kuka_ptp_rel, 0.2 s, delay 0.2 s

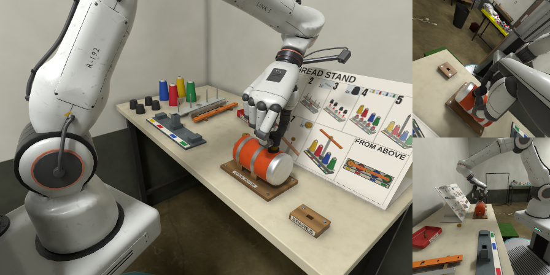R joints 28 25 88 -56 127 116, 439 -273 130, 2 1 -100, -99 14 -2, 21, tips 24 36 155, 25 94 157, 9 63 94, -14 58 83, -31 59 75. Torso joints 392. Base. Camera -114 -430 431, 75 48 -46, 54 -84 -1

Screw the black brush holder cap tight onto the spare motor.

PTP_REL {A1 -2.71, A2 -7.15, A3 9.43, A4 -1.48, A5 -14.79, A6 -7.83}
GRIP(18.6)
SET_middle({middle_x 0.4, middle_y -0.6, middle_z 1.8})
SET_ring({ring_x 0.1, ring_y -0.3, ring_z 2.4})
SET_little({little_x -0.2, little_y 0.2, little_z 0.9})
